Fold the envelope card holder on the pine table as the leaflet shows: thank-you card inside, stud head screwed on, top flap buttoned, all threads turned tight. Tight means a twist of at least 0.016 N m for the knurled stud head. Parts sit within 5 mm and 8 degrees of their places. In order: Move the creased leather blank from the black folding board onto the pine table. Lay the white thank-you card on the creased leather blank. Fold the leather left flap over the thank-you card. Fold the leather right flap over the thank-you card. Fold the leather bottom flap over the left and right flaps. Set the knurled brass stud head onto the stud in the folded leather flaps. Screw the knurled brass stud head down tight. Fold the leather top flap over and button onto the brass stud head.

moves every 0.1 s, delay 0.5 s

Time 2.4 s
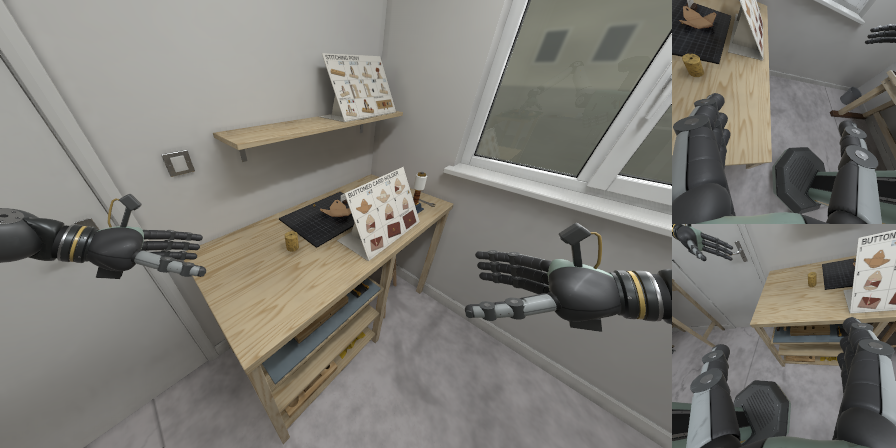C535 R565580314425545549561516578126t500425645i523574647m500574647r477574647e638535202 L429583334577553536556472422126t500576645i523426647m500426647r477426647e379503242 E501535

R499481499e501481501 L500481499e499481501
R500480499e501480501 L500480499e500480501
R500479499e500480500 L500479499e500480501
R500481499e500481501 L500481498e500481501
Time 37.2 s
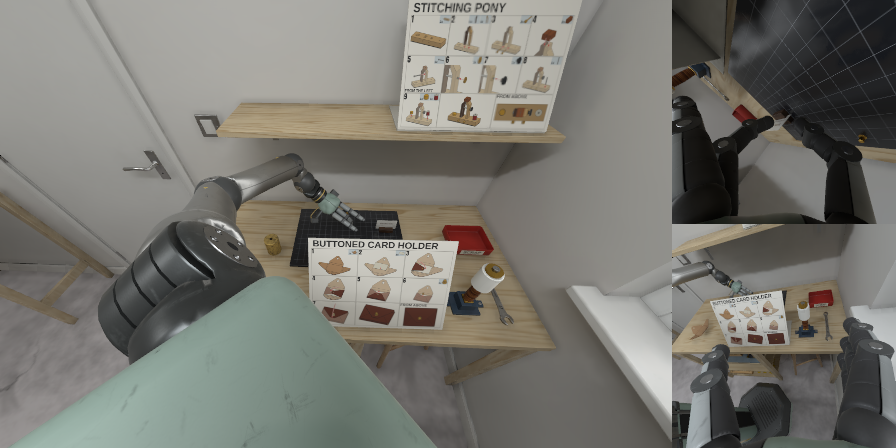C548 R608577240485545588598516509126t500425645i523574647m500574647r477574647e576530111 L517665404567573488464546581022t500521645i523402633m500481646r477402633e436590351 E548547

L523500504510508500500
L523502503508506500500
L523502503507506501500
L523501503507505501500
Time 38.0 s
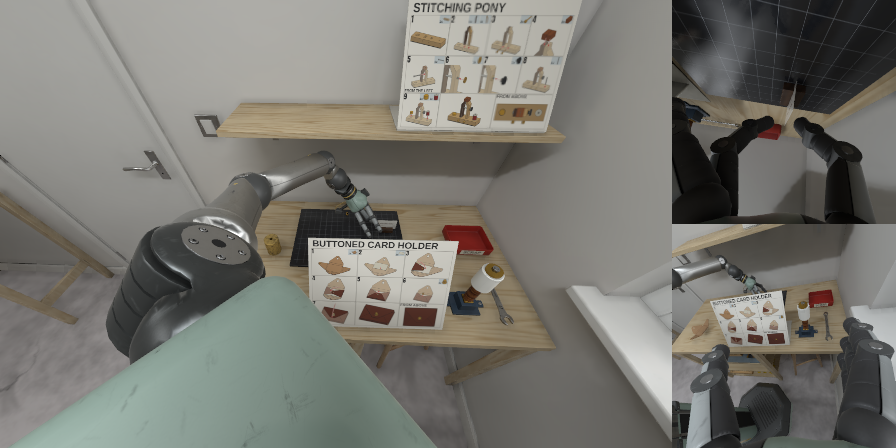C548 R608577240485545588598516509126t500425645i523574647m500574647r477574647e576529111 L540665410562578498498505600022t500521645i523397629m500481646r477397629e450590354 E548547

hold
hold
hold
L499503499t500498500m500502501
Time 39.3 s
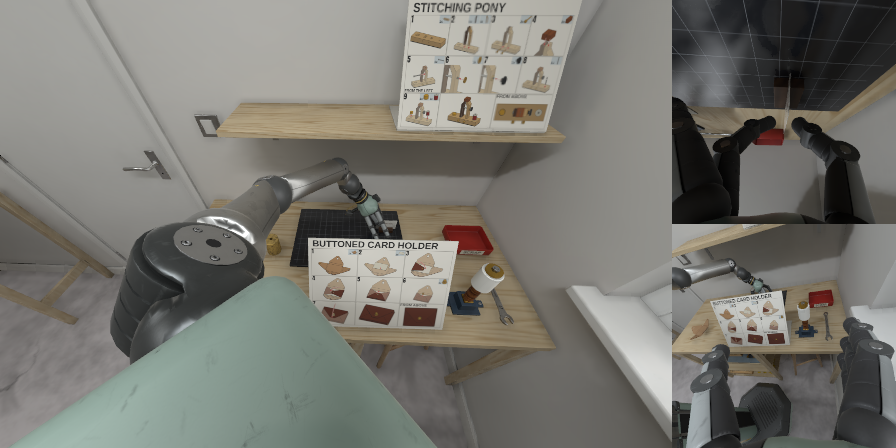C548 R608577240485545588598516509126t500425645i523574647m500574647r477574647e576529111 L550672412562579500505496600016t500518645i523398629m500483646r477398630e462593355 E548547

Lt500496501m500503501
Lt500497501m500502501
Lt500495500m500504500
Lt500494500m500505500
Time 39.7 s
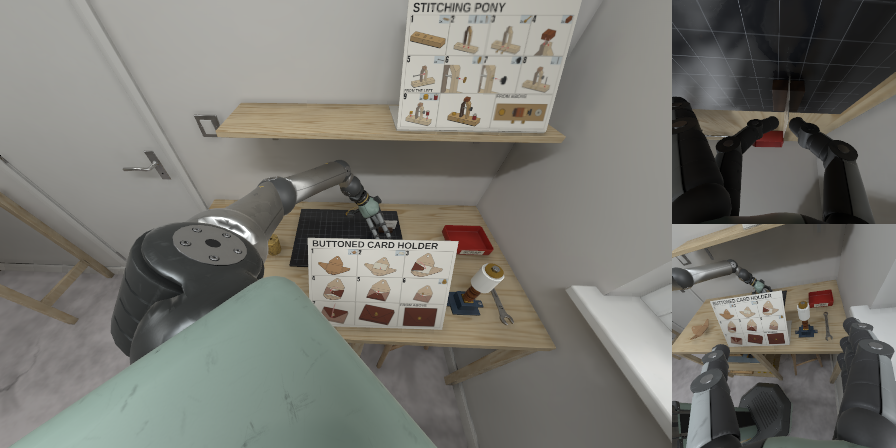C548 R608577240485545588598516509126t500425645i523574647m500574647r477574647e575529111 L551673412562579500505496600011t500515645i523399631m500486646r477399631e464593354 E548547

Lm500505500
Lt500499499m500501499r500498498
Lt500496498i500497497m500506497r500499499
Lt500493496i500499500m500510494r500502502
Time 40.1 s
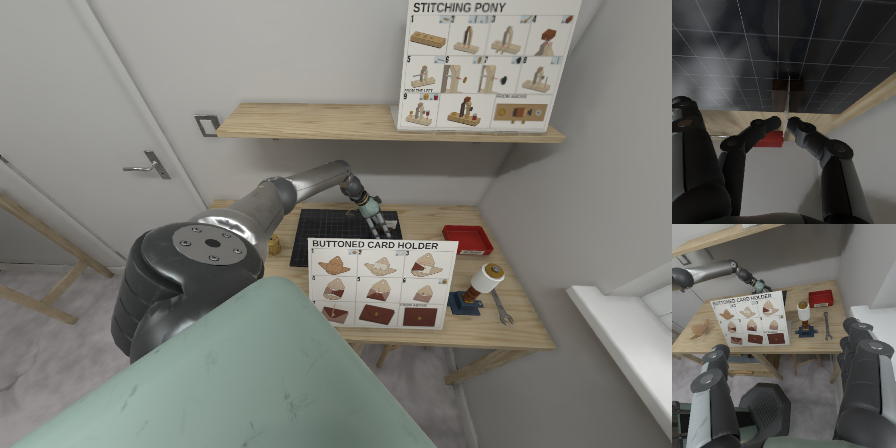C548 R608577240485545588598516509126t500425645i523574647m500574647r477574647e575529111 L551673412562579500505496600004t500512645i523402633m500490647r477400631e464593354 E548547

Lt500492496i500503503m500512494r500505504
L500495499i500505504r500507505
L499491499i500506505m500511495r500507505
L498487498i500506505r500507505
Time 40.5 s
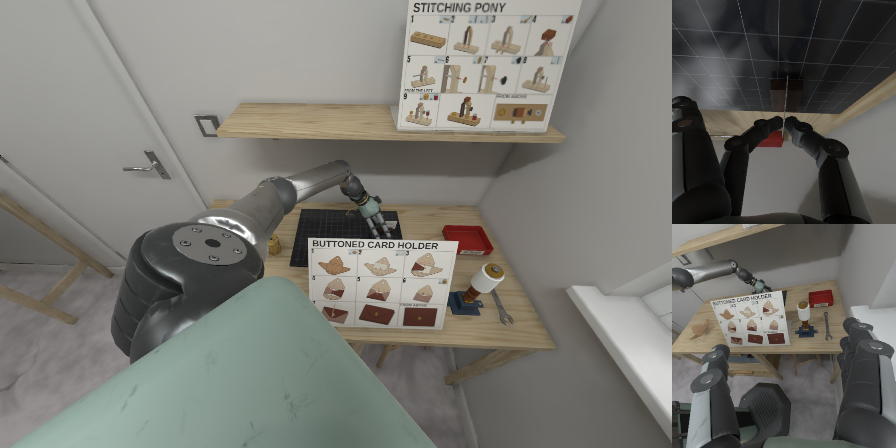C548 R608577240485545588598516509126t500425645i523574647m500574647r477574647e576529111 L551673412562579500505496600000t500509645i523402633m500492647r477400631e465593354 E548547

L496486496r500507504
L495488495r500507504
L494491494
Lr500506503
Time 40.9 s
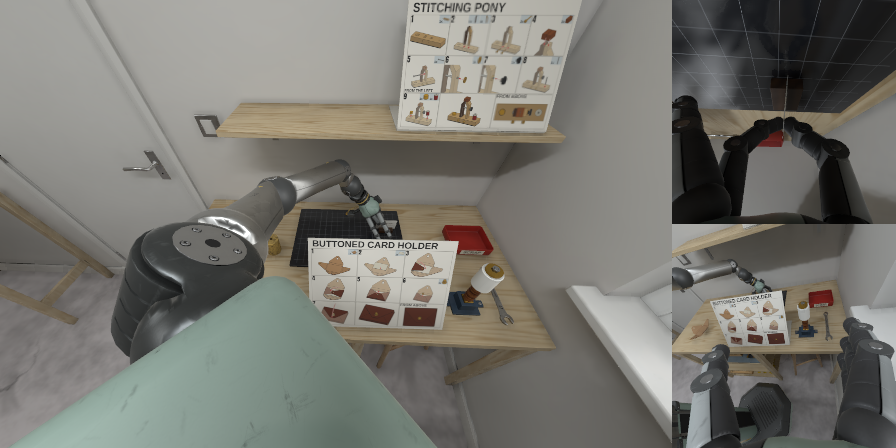C548 R608577240485545588598516509126t500425645i523574647m500574647r477574647e575529111 L551672412562579500505496600000t500507644i523405636m500494646r477406636e464593354 E548547

L498498498
Li500499499r500505503
Lr500504502
hold
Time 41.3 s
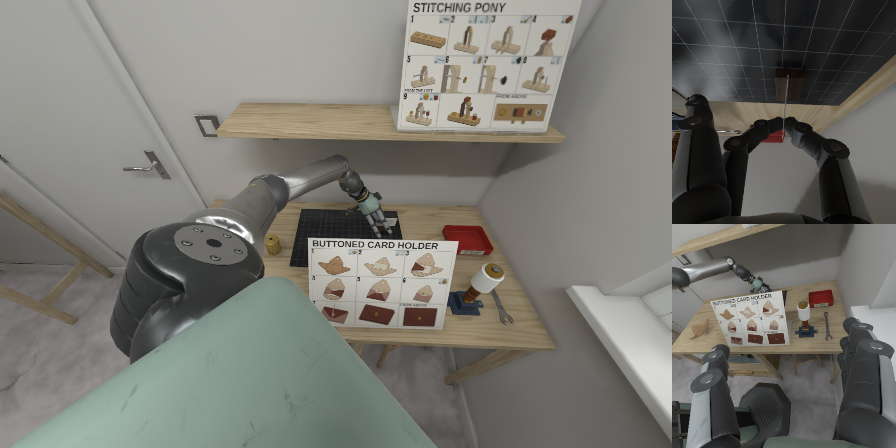C548 R608577240485545588598516509126t500425645i523574647m500574647r477574647e576529111 L550667410562579500504496600000t500507644i523412641m500494646r477415642e458592355 E548547

hold
hold
hold
L499499500
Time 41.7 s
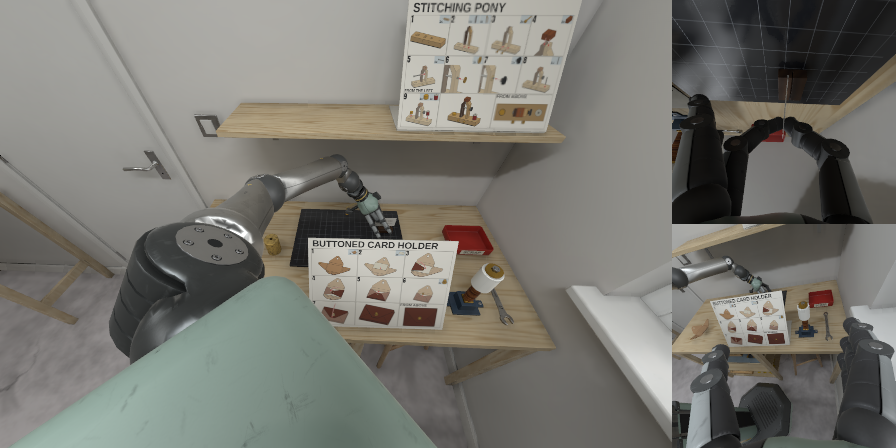C548 R608577240485545588598516509126t500425645i523574647m500574647r477574647e576529111 L549667410562579500505496600000t500507644i523413642m500494646r477419644e457592355 E548547

hold
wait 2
L495499496
L490499492
L481498486
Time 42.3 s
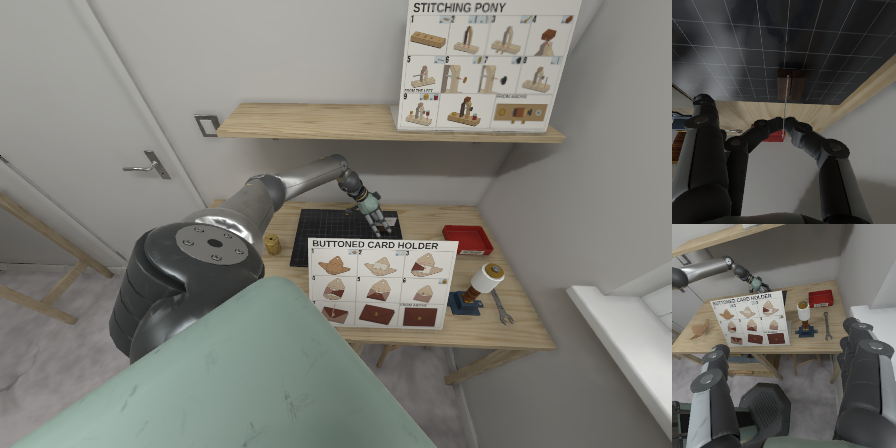C548 R608577240485545588598516509126t500425645i523574647m500574647r477574647e576529111 L549667410562579500505496600000t500507644i523416643m500494646r477422645e458592355 E548547

L473497480500499499500
L462495481499497498500
L454494484497496498500
L450494490496494497500
L449494495496493496500
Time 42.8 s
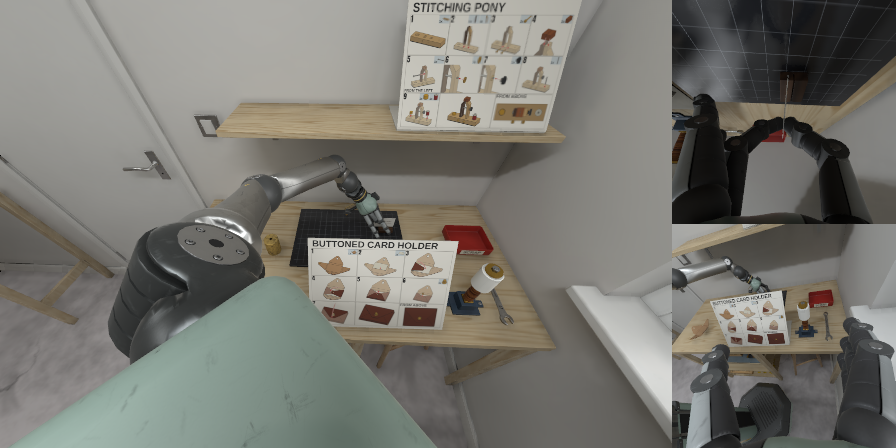C548 R608577240485545588598516509126t500425645i523574647m500574647r477574647e575529111 L547667409562579500505496600000t500507644i523416643m500494646r477422645e454592354 E548547

L449494497496493496500
L449494498495492497500
L449493497495492497500
L449493496496493496500
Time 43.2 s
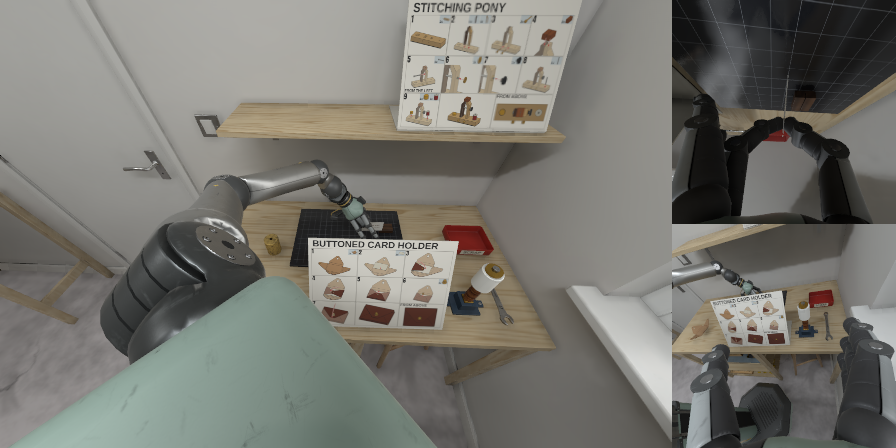C548 R608577240485545588598515509126t500425645i523574647m500574647r477574647e576529111 L529665401563578502499499600000t500507644i523416643m500494646r477422645e429586349 E548547

L450493495496493496500
L451492493496492496500
L457491492495490495500
L463491489493488494500
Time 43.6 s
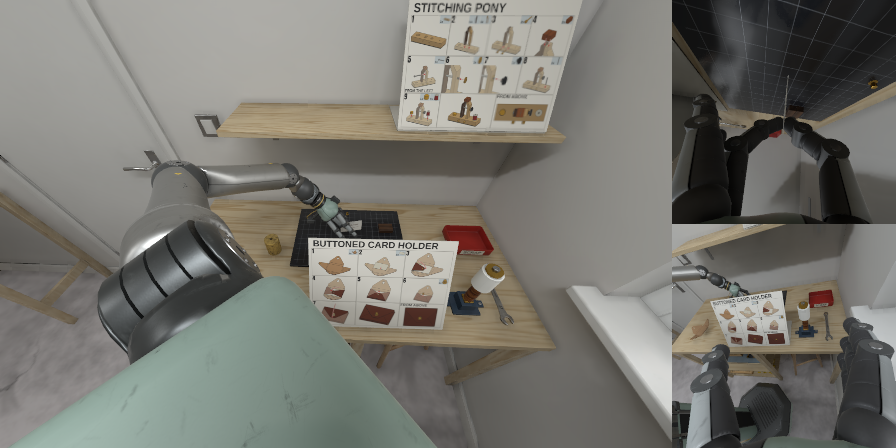C548 R608577240485545588598515509126t500425645i523574647m500574647r477574647e576530111 L507663400566575504487506599000t500507644i523416643m500494646r477422645e414570345 E548547

L468491487492487493500
L473490486492486493500
L475490485492484493500
L475490484492484493500
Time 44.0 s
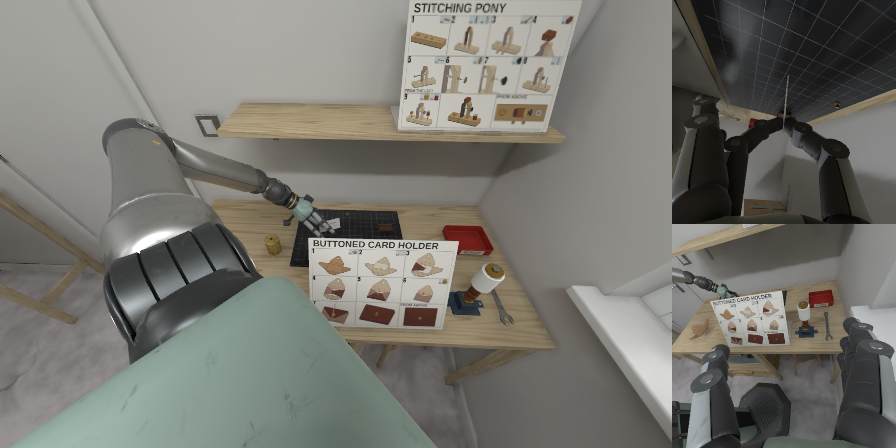C548 R608577240485545588598515509126t500425645i523574647m500574647r477574647e576530111 L488661399569572507477512597000t500507644i523416643m500494646r477422645e412553345 E548547

L475491484492485493500
L475491483491485493500
L476490483491485492500
L476491483492485493500
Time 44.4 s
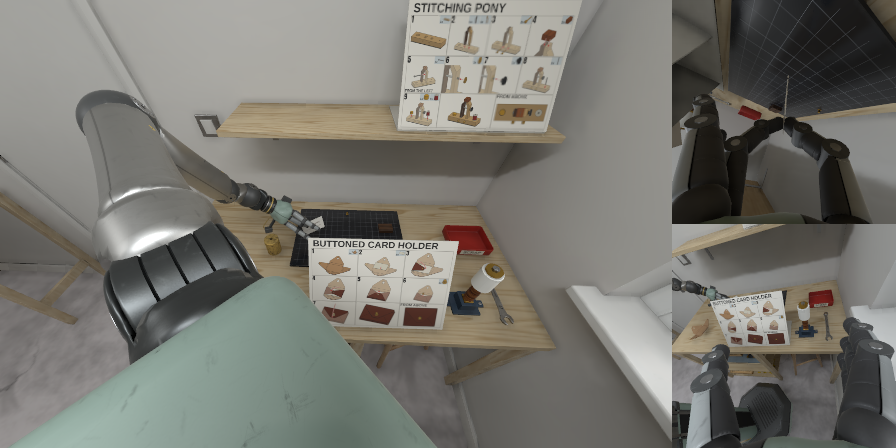C548 R608577240485545588598516509126t500425645i523574647m500574647r477574647e576530111 L473657394573567513461526588000t500507644i523416643m500494646r477422645e411543343 E548547

L478492485493487494500
L482493488494489495500e495496494
L488495491496492496500
L493496494497495498500
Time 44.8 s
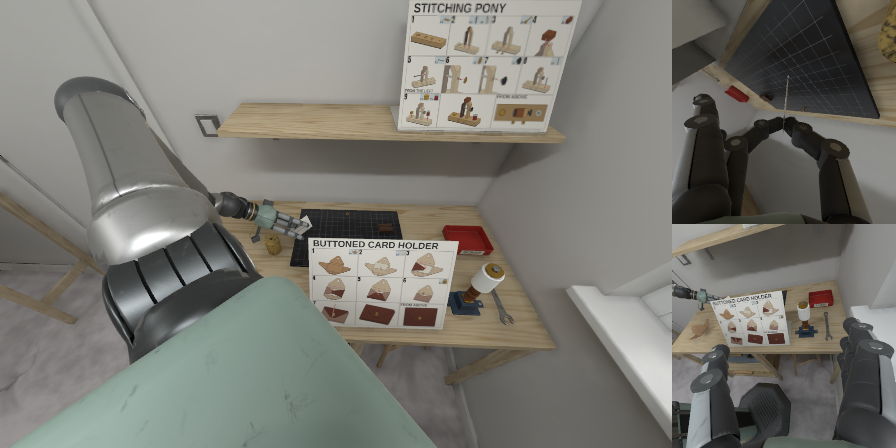C548 R608577240485545588598516509126t500425645i523574647m500574647r477574647e577530111 L462653387575562522444542572000t500507644i523416643m500494646r477422645e410539341 E548547

hold
L499499499500500500500
hold
hold
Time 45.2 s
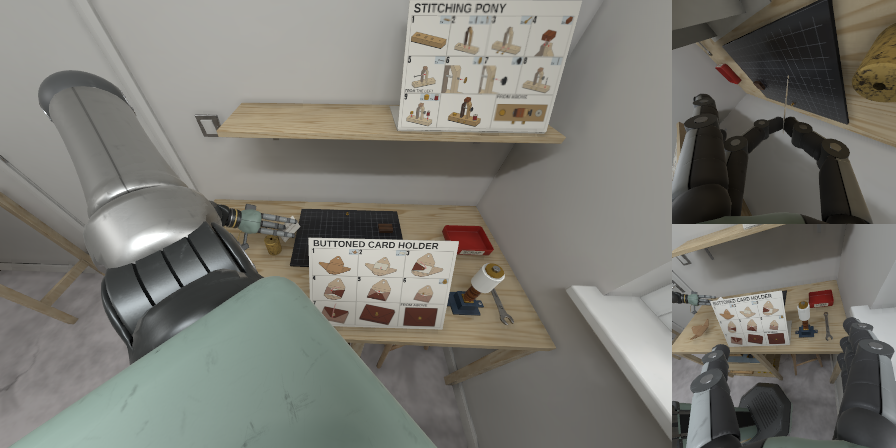C548 R608577240485545588598516509126t500425645i523574647m500574647r477574647e577530112 L453650382575558531436555554000t500507644i523416643m500494646r477422645e408536339 E548547

L501499499
L503499499 B499501501
L505499499 B498502503
L508500500500501500500 B497503504
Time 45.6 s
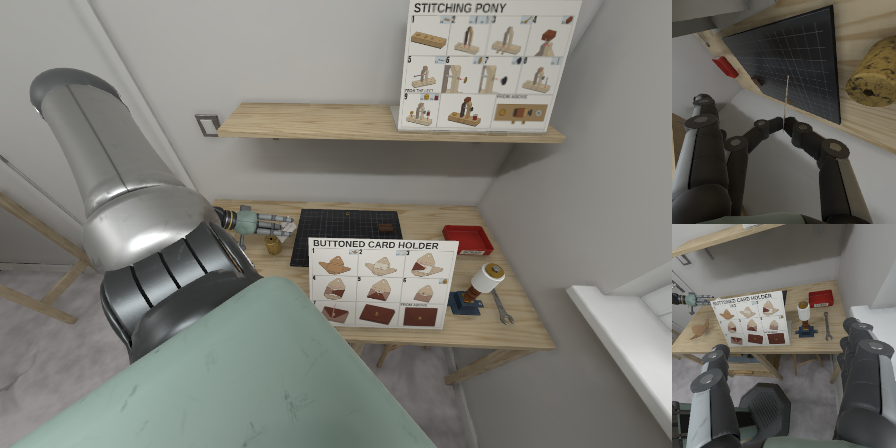C548 R608577240485545588598516509126t500425645i523574647m500574647r477574647e577530112 L451649380575557533435557549000t500507644i523416643m500494646r477422645e408536338 E548547

L510500500 B497504506
L513499500500502499500 B496505507
L516499500 B495506508
L519500500500502500500 B494507509
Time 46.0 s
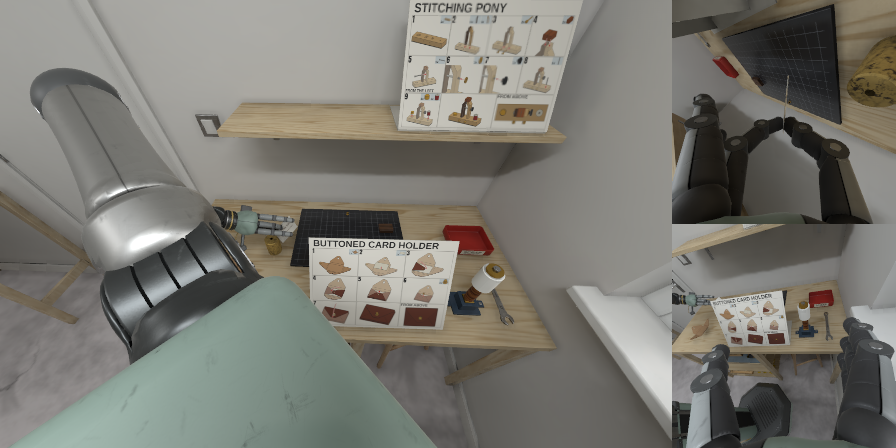C548 R608577240485545588598516509126t500425645i523574647m500574647r477574647e576530111 L452649380575557533435557549000t500507644i523416643m500494646r477422645e408536338 E548547

L520499500 B494508511
L522499500500502500500 B493508512
L525499500500503500500 B493509512
L527499500500503500500 B492510513
